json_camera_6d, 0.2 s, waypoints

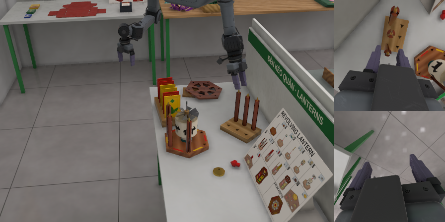R -256 -314 2268, 2 84 54, -78 -33 54, 94. L 362 -126 1752, 25 92 29, -73 38 -57, 40. Base. Camera 1080, -2 -84 -54
{"right": {"position": [-0.256, -0.314, 2.268], "rotation": [-0.629, 0.427, -0.650, -0.777, -0.326, 0.538], "gripper": 0.094}, "left": {"position": [0.362, -0.126, 1.752], "rotation": [0.636, 0.073, -0.768, -0.730, 0.380, -0.568], "gripper": 0.040}, "base": [0.000, 0.000, 0.000]}

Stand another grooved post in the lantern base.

{"right": {"position": [-0.256, -0.314, 2.268], "rotation": [-0.629, 0.427, -0.650, -0.777, -0.326, 0.538], "gripper": 0.094}, "left": {"position": [0.361, -0.110, 1.763], "rotation": [0.635, 0.073, -0.769, -0.730, 0.380, -0.567], "gripper": 0.036}, "base": [0.000, 0.000, 0.000]}
